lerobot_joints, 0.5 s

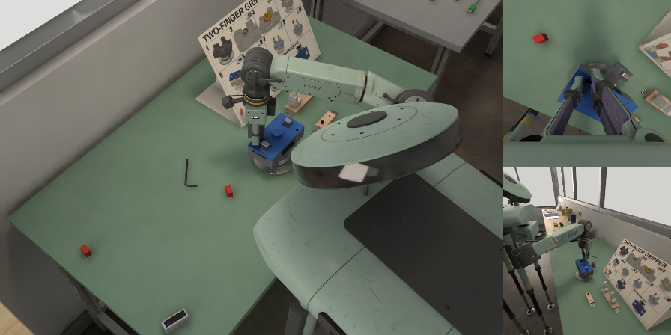R joints 89 110 -69 123 -62 96 -7, 560 -134 119, 1 0 -100, 72 -70 0, 13. Torso joints 609. Base. Camera -106 454 1173, 45 -39 -80, -65 -76 0
{"j1.pos": 89.4, "j2.pos": 109.7, "j3.pos": -68.5, "j4.pos": 123.2, "j5.pos": -61.9, "j6.pos": 95.7, "j7.pos": -6.6, "grip.pos": 11, "t1.pos": 609.3, "forward.pos": 0.0, "left.pos": 0.0, "turn_left.pos": 0.0}

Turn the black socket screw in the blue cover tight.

{"j1.pos": 87.5, "j2.pos": 105.2, "j3.pos": -66.7, "j4.pos": 123.0, "j5.pos": -64.3, "j6.pos": 100.1, "j7.pos": -65.3, "grip.pos": 11, "t1.pos": 609.4, "forward.pos": 0.0, "left.pos": -0.2, "turn_left.pos": 0.0}
